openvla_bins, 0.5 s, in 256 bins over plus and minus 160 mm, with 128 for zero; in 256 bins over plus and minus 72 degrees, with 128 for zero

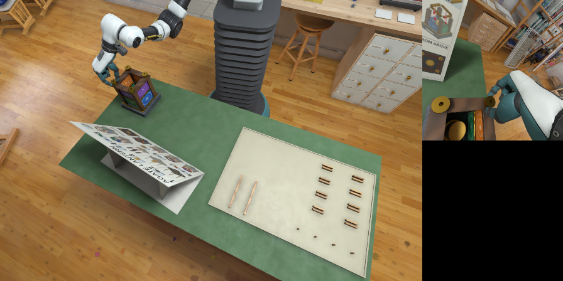R -424 -255 892, 4 48 88, -84 49 -24, 10, tips 10 28 125, 19 60 126, 7 45 70, -10 41 62, -21 40 56. Base. Camera 823, -4 -47 -88

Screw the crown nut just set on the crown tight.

128 128 128 128 128 128 48 124 113 131 127 142 132 128 128 128 128 128 128 128 128 128 128 128 128
